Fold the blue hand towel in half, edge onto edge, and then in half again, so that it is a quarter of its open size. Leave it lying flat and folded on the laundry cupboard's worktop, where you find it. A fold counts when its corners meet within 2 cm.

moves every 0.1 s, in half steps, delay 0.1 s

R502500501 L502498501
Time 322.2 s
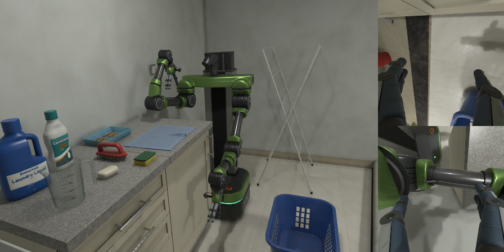C518 R463575736500600500459500409126t500425646i512574647m488574647e433595688 L520745572480588456536548580126t500575645i512426647m488426647e560677661

R501498503 L502496501
R501492503e501498498 L502492501e499490497
R501484503e501488498 L500484500e499482497
R502476501e501480498 L499476502e499474497
R502468501e501472498 L499466502e499464497
R502460501e501464498 L501458503e499456497
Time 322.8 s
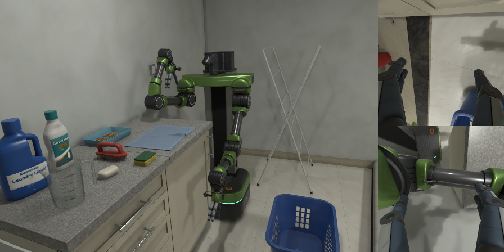C518 R463572736500600500459500409126t500425646i512574647m488574647e433592688 L520741572480588456536548580126t500575645i512426647m488426647e560675661

R501452503e501456498 L502450501e499448497
R502444504e501448498 L502442501e499444497
R501436503e503440499 L502434501e499442497
R502430501e503436499 L500430500e498442499
R502436501e503440499 L501436503e499442497
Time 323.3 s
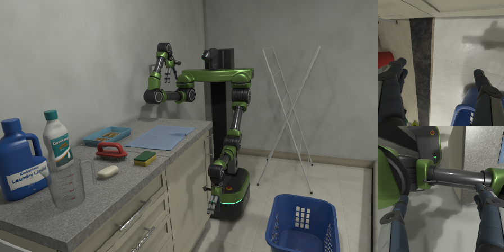C518 R463560736500600500459500409126t500425646i512574647m488574647e433580688 L520730572480588456536548580126t500575645i512426647m488426647e560664661

R502438501e501444498 L500438500e499442497
R501442503e501448498 L500442500e499442497
R501446503e501450498 L500444500e499442497
R501446503e501450498 L502444501e499442497
R501446503e501450498 L501442503e499442497
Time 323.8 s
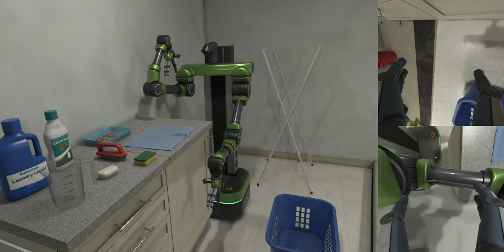C518 R463549736500600500459500409126t500425646i512574647m488574647e433569688 L520718572480588456536548580126t500575645i512426647m488426647e560653661

R502446501e501450498 L501444503e499442497
R502444501e501448498 L501442503e499442497
R503444502e501448498 L502444501e499440497
R502440504e501446498 L502440501e499440497
R502442504e501446498 L502442501e499440497
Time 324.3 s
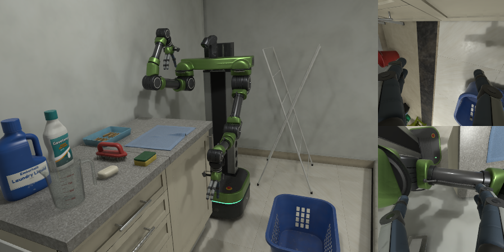C518 R463537736500600500459500409126t500425646i512574647m488574647e433557688 L520707572480588456536548580126t500575645i512426647m488426647e560642661

R501444503e501448498 L500442500e498440496
R502446501e501450498 L499446502e498442496
R502446501e501452498 L500446500e498442496
R502446501e501450498 L501444503e499444497
R501446503e501450498 L502444501e499442497
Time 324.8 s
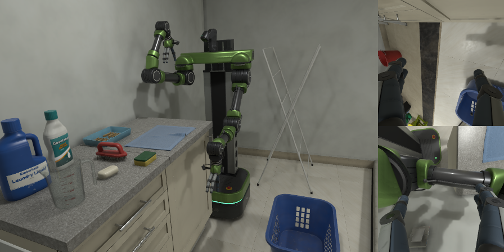C518 R463526736500600500459500409126t500425646i512574647m488574647e433546688 L520696572480588456536548580126t500575645i512426647m488426647e560631661

R501446503e501450498 L502444501e499442497
R501446503e501450498 L502444501e499442497
R501446503e501450498 L502444501e499442497
R502442501e501448498 L501442503e499442497
R503442502e501448498 L501442503e499440497
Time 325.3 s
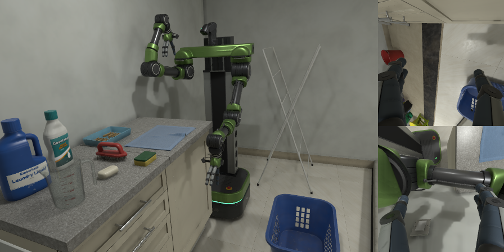C518 R463516736500600500459500409126t500425646i512574647m488574647e433536688 L520685572480588456536548580126t500575645i512426647m488426647e560620661

R503440502e501446498 L501440503e499440497
R502444504e501448498 L502442501e498440496
R501444503e501448498 L502442501e498440496
R501446503e501450498 L502444501e498440496
R501444503e501450498 L502444501e498440496
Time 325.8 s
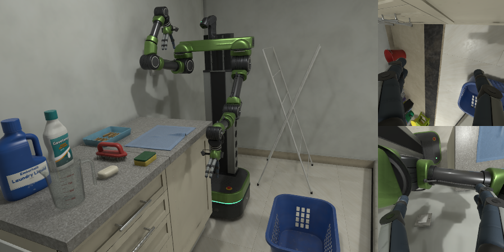C518 R463504736500600500459500409126t500425646i512574647m488574647e433524688 L520674572480588456536548580126t500575645i512426647m488426647e560609661

R501444503e501450498 L501444503e498440496
R503442502e501448498 L501442503e498440496
R503444502e501448498 L501442503e498440496
R503444502e502448497 L502442501e498440496
R501444503e501450498 L502444501e498440496
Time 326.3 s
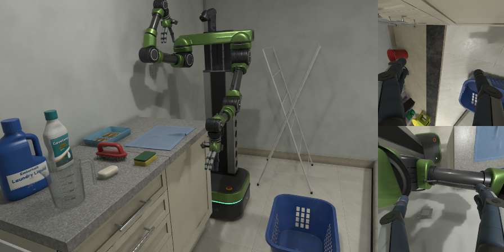C518 R463493736500600500459500409126t500425646i512574647m488574647e433513688 L520663572480588456536548580126t500575645i512426647m488426647e560598661

R501444503e501448498 L502442501e498440496
R501442503e501448498 L499440502e498440496
R501444503e501448498 L499442502e498440496
R502444504e501450498 L501444503e498440496
R503450502e501454498 L502448501e499440495
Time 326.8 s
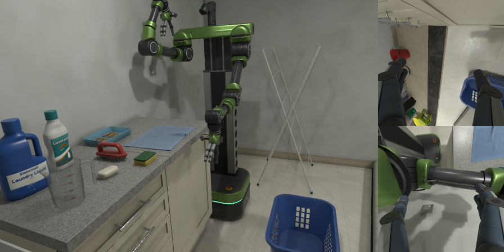C518 R463482736500600500459500409126t500425646i512574647m488574647e433502688 L520652572480588456536548580126t500575645i512426647m488426647e560587661

R503456502e502460497 L502454501e499440495
R502464501e502470497 L502464501e499448495
R501472503 L502472501e498460496
R501482503 L501482503e498476496
hold
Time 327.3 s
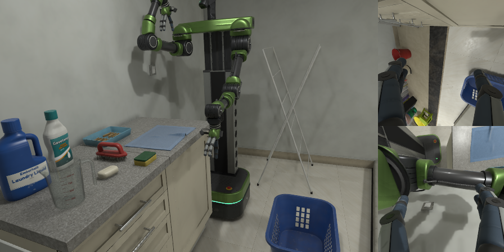C518 R463475736500600500459500409126t500425646i512574647m488574647e433495688 L520645572480588456536548580126t500575645i512426647m488426647e560578661

hold
hold
hold
R492506490516504500500t500506500i500494500m500494500 L500484500497508501500t500493500i500507500m500507500
R478516478536508498500t500512500i500488500m500488500 L496472500494516503500t500488500i500512500m500512500
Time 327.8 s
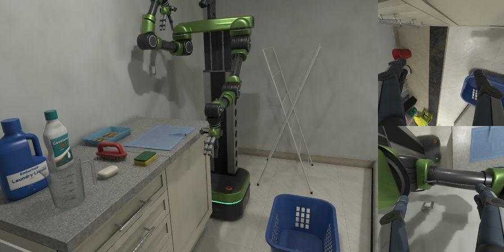C518 R463475736500600501458501409126t500426646i512573647m488573647e433495688 L520644572480588456537548580126t500574646i512427647m488427647e560578661

R463530460561512499500 L492456498491528504500t500488500i500512500m500512500
R453542445582512502500t500511499i500490499m500490499 L489444496490536506500t500489500i500511500m500511500
R446552434602510508500t500511500i500489500m500489500 L486434496487544506500t500489500i500511500m500511500
R444560426615504514500t500511500i500489500m500489500 L484428500485548505500t500489500i500511500m500511500
R443566423622498518500t500512500i500488500m500488500 L483428506484552504500t500489500i500511500m500511500
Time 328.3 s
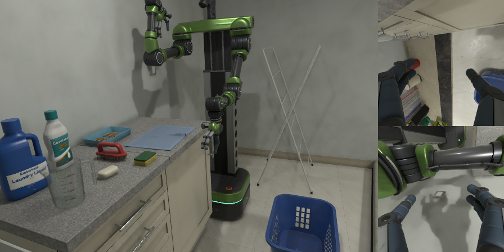C518 R453483726501584555451548427093t500444646i512554647m488554647e444530683 L517634571466584457553555565092t500555646i512446647m488446647e562580663

R443570423623490519500t500511500i500489500m500489500 L483428509482552503500t500489500i500511500m500511500
R440572424624482522500t500511500i500489500m500489500 L483436513482552503500t500489500i500511500m500511500
R438576424623474519500t500512500i500488500m500488500 L482440515481552501500t500489500i500511500m500511500
R433580424622468518500t500512500i500488500m500488500 L481448517480554498500t500489500i500512500m500512500
R432584423620462512500t500512500i500488500m500488500 L479454520481554496500t500489500i500512500m500512500
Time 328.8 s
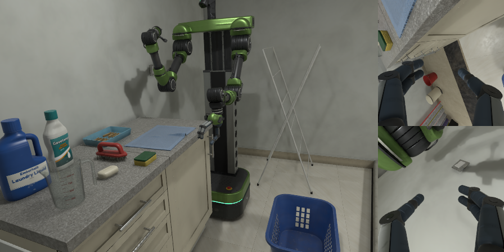C518 R440495712484512598447583482060t500461646i512538647m488538647e460573701 L513621573450578462570562534061t500540646i512461647m488461647e563583666

R430588426618454509500t500503500i500497500m500497500 L478462526482554494500t500497499i500502499m500502499
R427590427615446502500t500512497i500491498m500491498 L476466530481554493500t500488497i500509498m500509498
R425590426611438493500t500502499i500498499m500498499 L475470534480554491500t500498500i500502500m500502500
R426590424607434484500t500511498i500492499m500492499 L476474537481556489500t500489498i500509499m500509499
R427592418604432473500t500498501i500500501m500500501 L476476541481558484500t500501501i500501501m500501501
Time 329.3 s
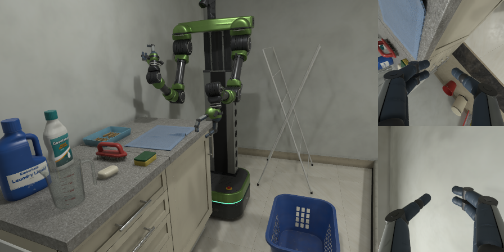C518 R425511696452442565444578528040t500472644i512529646m488529646e473597735 L508614579442576473580560497042t500529645i512471646m488471646e563585670

R428596414601432462500t500505500i500496500m500496500 L475478546481558482500t500494499i500504499m500504499
R430602406598436451500t500496501i500502501m500502501 L477478551480560479500t500503501i500498501m500498501
R433610401599444442500 L477478556478562478500
R440620396599454437500 L478476561479566476500
R449626396597462436500i500501500 L481476561477566475500i500499500m500499500
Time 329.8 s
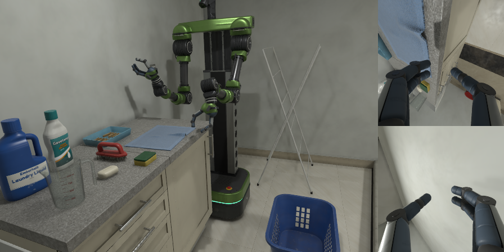C518 R410532675418444494450566556041t500471645i512529647m488529647e484603761 L503610589444582486577546456041t500529645i512471647m488471647e561588675

R463620409589472443500 L486478556479562476500
R474606422577478452500 L489482551483554478500
R483596434566484458500 L492484546486546480500
R490602434567482453500 L492484553484550479500
R498624432572480440500 L492482565482560476500
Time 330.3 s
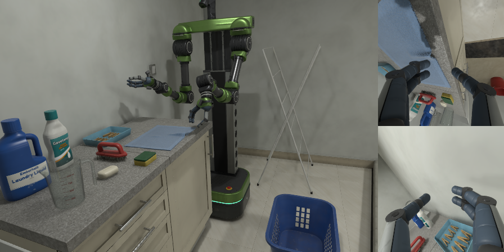C518 R403556657409488460459545580041t500470645i512529647m488529647e485603764 L500607600454589496560527425041t500529645i512471647m488471647e560590680

R517642438571478421500 L491484578478570471500
R537648452564480403500 L490488584477576468500
R561644478553488390500 L490498589478576466500
R583634500545500380500 L491506587480576467500
R606624520540512380500 L489516586482574467500
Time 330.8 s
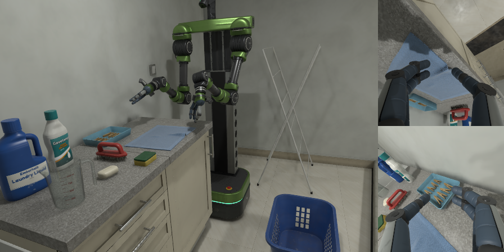C518 R411586648431560459473531591042t500470645i512529647m488529647e480602753 L499606616473596500518505402041t500529645i512471647m488471647e560594690

R622616532540524384500 L489522586484572468500
R626604539540528396500 L490526580488566470500
R618590539541530410500 L493526572490558473500
R602572536535526428500 L495524560493548477500
R582552530529524447500 L498520547495538481500
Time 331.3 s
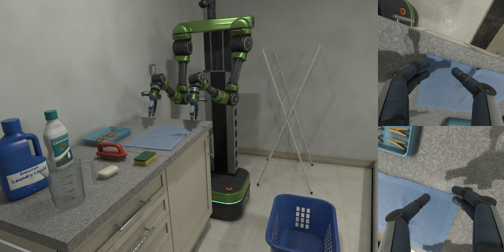C518 R435608655484598488507513599042t500470645i512529647m488529647e477601746 L497611631494600498474497403041t500529645i512471647m488471647e563598699

R555534521520516465500 L498512531495526488500
hold
R513506505
L502500504
hold
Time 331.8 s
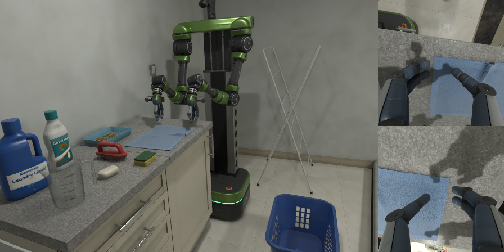C518 R442613658498600497515503599042t500470645i512529647m488529647e477600745 L497612635499600497463497407041t500529645i512471647m488471647e564598701

hold
hold
hold
R503498502 L503498502
hold
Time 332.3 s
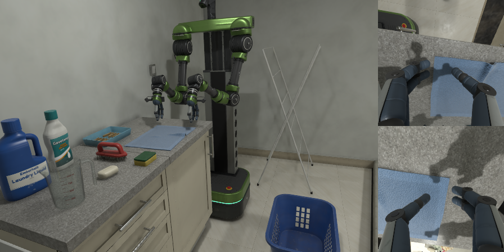C518 R442612658498600497515503599042t500470645i512529647m488529647e477600745 L497612635499600497463497407041t500529645i512471647m488471647e564598701

hold
hold
R500512504 L499512506
R498528508501502498500 L495528509
R496544511 L493544512
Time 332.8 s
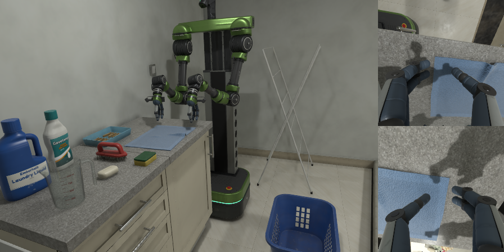C518 R442614658498600498515503599042t500470645i512529647m488529647e477601746 L497614636499600497463497407041t500529645i512471647m488471647e564599702

R495550513499502497500 L493550512500500500500
R496550511499502497500 L494550510
R498544508 L496548507
R500538504 L498538503
R501528503498500499500 L501530503
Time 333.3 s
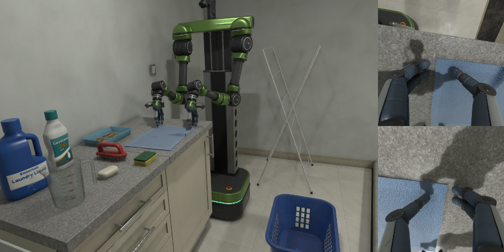C518 R441624660500600498517502599042t500470645i512529647m488529647e479602750 L496624637499600497463497407041t500529645i512471647m488471647e567600704

R502518501 L502518501
hold
Lt500501501
Rt500500501
hold
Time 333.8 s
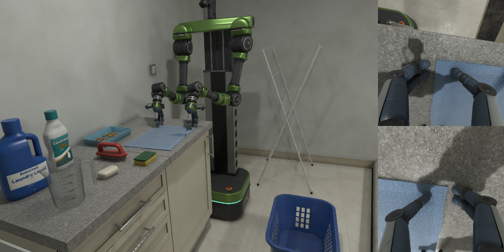C518 R441624660500600497517503599041t500470645i512529646m488529646e479602751 L496624637498600497463496407041t500530645i512471646m488471646e567600704

hold
R501510498t500505500i500496500m500496500 L500510500t500495500i500504501m500504501
R501508498 L499508497
R500508496t500505500
R500508496t500505500i500496500m500496500 L499508495t500495500i500505500m500505500
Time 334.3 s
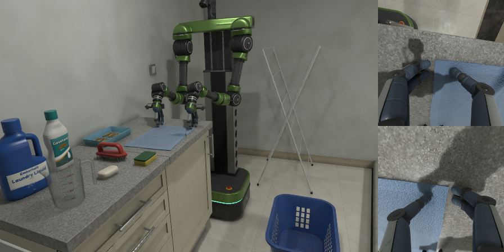C518 R441624660500600496517504599036t500473645i512526646m488527646e479602751 L495624637499600497463496407036t500526645i512473647m488473647e567600704

R500506496t500505500i500496500m500496500 L499508495t500495500i500505500m500505500
R500506496t500505500m500496500 L500508493i500505500m500505500
R500506496500500500500t500505500i500496500m500496500 L500508496498500499500t500496500i500505500m500505500
R500506496m500496500 L500508496t500496500i500505500m500505500
R500506496503500499500t500504500i500496500m500496500 L500508496500500500500t500496500i500505500m500505500
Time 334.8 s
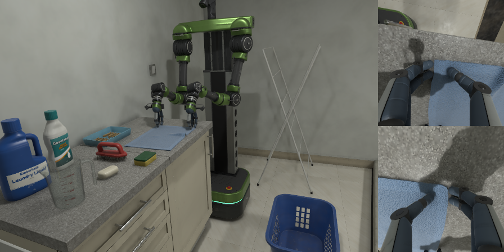C518 R441624658500600496517504598026t500479645i512522646m488522646e479602750 L495624636499600496463496407025t500521645i512478647m488478647e566599704

R500506496t500504500m500496500 L500508496503500499500t500496500i500505500m500505500
R500506496t500504500i500496500m500496500 L500506493t500496500i500505500m500505500
R500506496t500504501i500496501m500496501 Lt500496501i500505500m500505500
R499506497t500503501m500496501 L500506496t500497501i500505500m500505500
R499506497t500503500i500496500m500496500 L501506498t500497501i500505500m500505500
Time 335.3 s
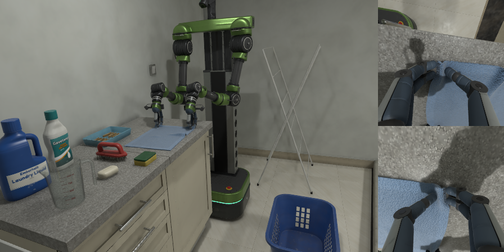C518 R441624657500600496517504599015t500485645i512517647m488517647e478601748 L494624634499600497463497407013t500515645i512485647m488484647e565599703

Rt500504500i500495500m500494500 L500508496t500496501i500505500m500505500
R499506497t500504501i500495500m500494500 L500508496t500496500i500505500m500505500
R501506498t500504501i500495500m500495500 Lt500496500i500505500m500505500
R501506498t500504501i500495500m500494500 L501508498t500501500i500505500m500505500
Rt500500501i500495500m500494500 L502506501i500506500m500506500
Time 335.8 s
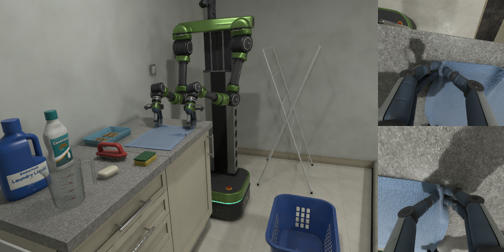C518 R441624656500600496517504599004t500489646i512511647m488510647e478601747 L494624633499600497463496407003t500510645i512491647m488490647e565599702

R502504501t500499500i500494500m500493499 L502504501i500506500m500506500
Ri500494500m500492499 L502502501i500506500m500506500
R502502501i500493499m500492499 L503500499500500500500t500501501i500507499m500507499
R500496500i500492499 L503496499t500498500i500504498m500504498
R502490501i500492499 L502490501t500492497i500508496m500508496
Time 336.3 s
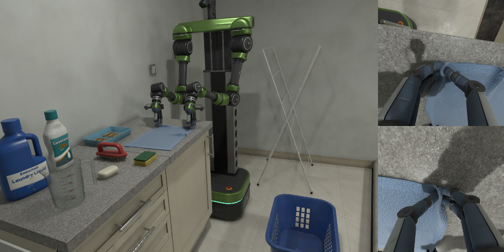C518 R441624656501600497517503599003t500486646i512507648m488505648e478601747 L494624633499600497463497407001t500513646i512495648m488495648e564599702

R501480503t500507497i500494497m500493496 L502482504t500487494i500511494m500511494
R503472506501500498500t500513495i500491495m500489495 L503472506t500486494i500512494m500512494
R504466509t500517492i500489493m500487493 L505466507
R506464510t500517493 L504464509500502500500
R505474507 L505474507
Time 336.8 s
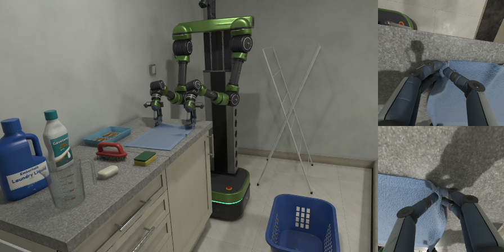C518 R441619657501600497517502599001t500487646i512505647m488504648e477601746 L494619634499600497463497407000t500512645i512496647m488495647e564598701

Ri500489495
hold
R502498501502498501500
hold
hold
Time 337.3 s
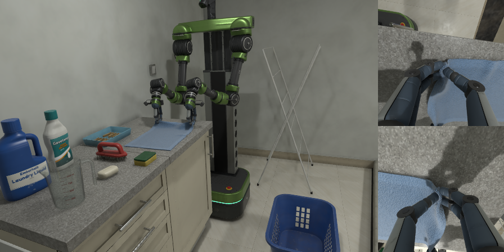C518 R441618657501600498516502599001t500487646i512505647m488504648e477601745 L495617635499600497462497407000t500512645i512496647m488495647e564598701

R501498503500500500500
R503494506 L503494506
R505486515 L505486515
R510476527501498498500 L511476525
R515466539 L514466536
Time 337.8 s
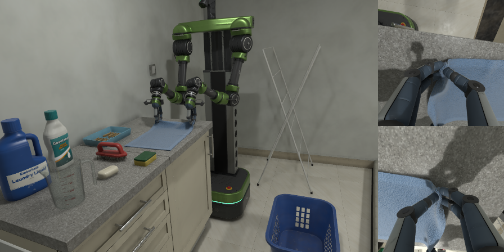C518 R442616659502600498516501599001t500487646i512505647m488504648e477601746 L495616636499600497462497407000t500512645i512496647m488495647e564599702

R519458551503496499500 L520460549503500499500
R522454561503496499500 L523454560
R526452571504496498500 L529456570
R529456577504496498500 L530456575
R530460583504496498500 L531462581
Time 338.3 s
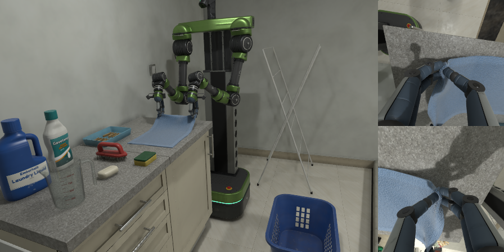C518 R446607671503600500513500599000t500487646i512505647m488504648e479602751 L499608648499600498462498407000t500512645i512496647m488495647e566600706

R529466584504496498500 L533466582
R529472582504496498500 L532472579
R528478574504496498500 L529478573
R524482565504496498500 L525484564
R520488553 L521488552
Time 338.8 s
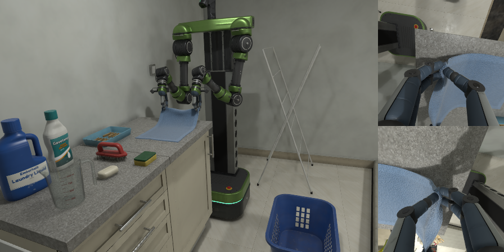C518 R451602686504600502511498599000t500487646i512505647m488504648e483603759 L505602663499600498462498407000t500512645i512496647m488495647e571601711

R515492539t500515494 L516492537
hold
R506496510 L506498510
R502498504
hold
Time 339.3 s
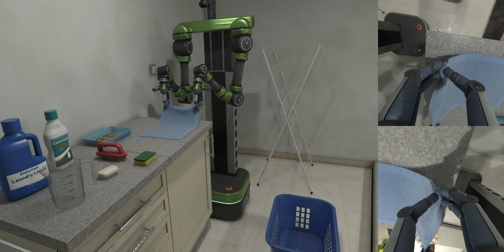C518 R453601691505600503510497599000t500487646i512505647m488504648e484603762 L507601667499600498462498407000t500512645i512496647m488495647e573602713

hold
hold
hold
R495490485 L493490484
R486480469499498502500 L484480468
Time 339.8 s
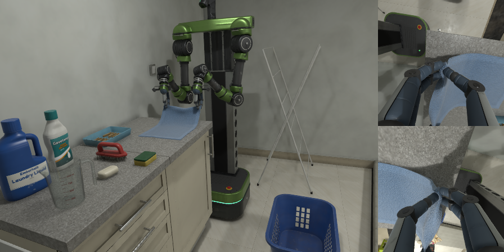C518 R453601691505600503510497599000t500487646i512505647m488504648e484603761 L507601667499600498462498407000t500512645i512496647m488495647e573602713

R475468448498498503500 L474468445503500499500
R468462432499498506500 L467462430
R461456419499500506500 L462456415
R457452410499500506500 L456452405
R455452402497500505500 L452452396501502498500
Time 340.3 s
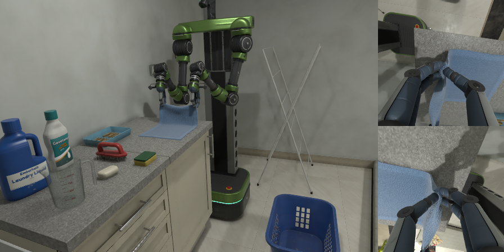C518 R446594677502600502509498600000t500487646i512505647m488504648e475600745 L500594653500600500462500407000t500512645i512496647m488495647e560598703

R454456397496502507500 L450456392503502499500
R451466393498504508500 L448466386503502499500
R451478390 L448480386
R450500392501508505500 L450502387503500499500
R453524394502510504500 L451524390503500499500
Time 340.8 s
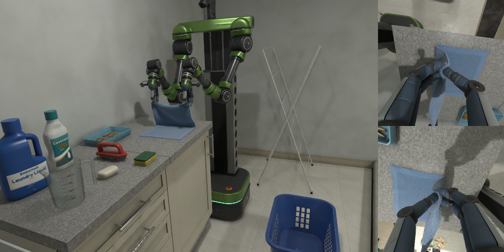C518 R436588655498600502511498599000t500487646i512505647m488504648e467593727 L489588630501600502461503408000t500512645i512496647m488495647e547588687

R455550402502512504500 L456550398503500499500
R462572411501510503500 L459572407
R465588422501510503500 L465590417502500501500
R470598429500508500500 L469598426
R474600438500508500500 L475600436
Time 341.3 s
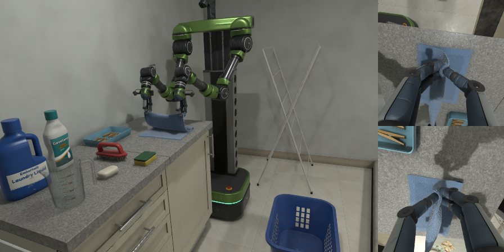C518 R427602637497600505519496598000t500487646i512505647m488504648e465589720 L481602611503600505461506408000t500512645i512496647m488495647e543582679

R477596445 L477596445
R481586457499504502500 L482586455
R483574465 L484574463
R488558472 L488558472
R492544479 L492544479
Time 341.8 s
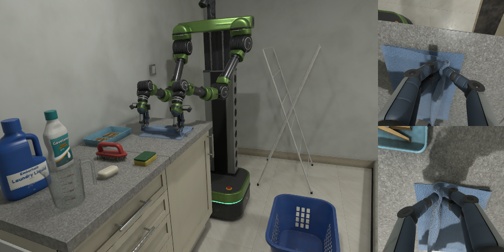C518 R423619628497600505521496598000t500487646i512505647m488504648e464587717 L476619602502600505461506408000t500512645i512496647m488495647e542579675

R495526488 L495528488
L500514496500500500500
hold
hold
hold
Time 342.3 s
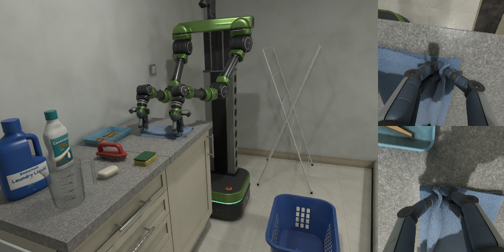C518 R422622626497600504521496598000t500487646i512505647m488504648e463587717 L476622600502600505461505408000t500511645i512496647m488495647e542578674

Rt500512495i500492496m500491495 L502498501t500491496i500507496m500507496
R502498501t500497499i500508500m500508499 Lt500505500i500491500m500491500
R502496501t500480500i500523500m500525500 L502496501t500522501i500474500m500473500
R502494501t500475500i500529499m500531499 L502494501t500526501i500468500m500468500
R501492498t500475500i500525500m500527500 L500492500t500525501i500473500m500473500
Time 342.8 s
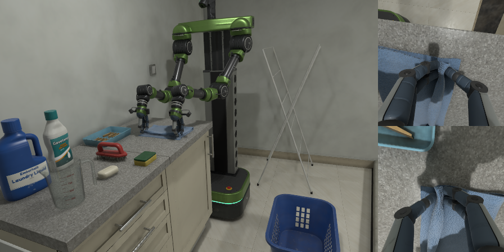C518 R422622626497600505521496598031t500473646i512522647m488522647e463587717 L476622600502600505461506408033t500527646i512478647m488477647e542578674

R499490497t500487499i500517499m500517499 L499490497t500513499i500484499
R499488495t500495500i500508500m500507500 L499488495t500505500
R499488495m500503500 L498488492m500498500
R498484492 L497484489i500499500
R497482489 L497482489
